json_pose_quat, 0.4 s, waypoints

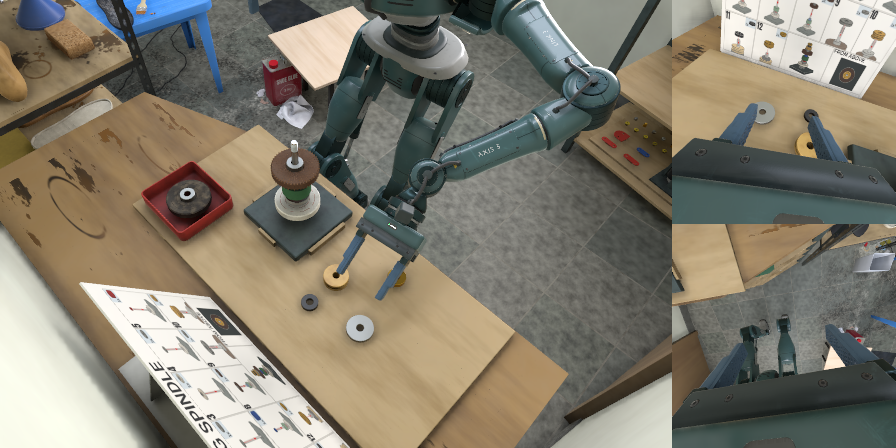R 368 -194 261, 0 0 -100, 0 -100 0, 110. L 625 380 87, 86 6 -51, 7 -100 0, 72. Base. Camera 975 597 857, -44 -35 -83, -66 75 3
{"right": {"position": [0.368, -0.194, 0.261], "rotation": [0.000, -1.000, 0.000, 0.000], "gripper": 0.110}, "left": {"position": [0.625, 0.380, 0.087], "rotation": [0.019, -0.867, -0.029, -0.496], "gripper": 0.072}, "base": [0.000, 0.000, 0.000]}

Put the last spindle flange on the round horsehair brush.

{"left": {"position": [0.658, 0.418, 0.046], "rotation": [0.029, -0.867, -0.047, -0.495]}}
